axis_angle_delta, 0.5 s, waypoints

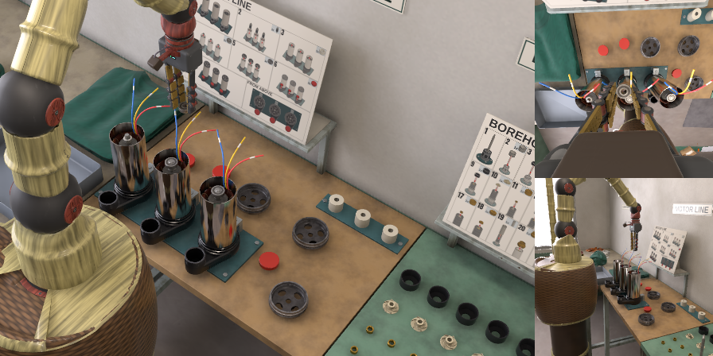R 526 108 360, 0 -1 -100, 0 -100 1, 30. Base. Camera -482 -851 1594, 56 39 -73, 60 -80 4

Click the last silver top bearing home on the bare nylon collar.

position: -6.1 10.5 -2.5; rotation: 0.81 0.58 0.06 0.6; gripper: 2.0
base: 0.0 0.0 0.0
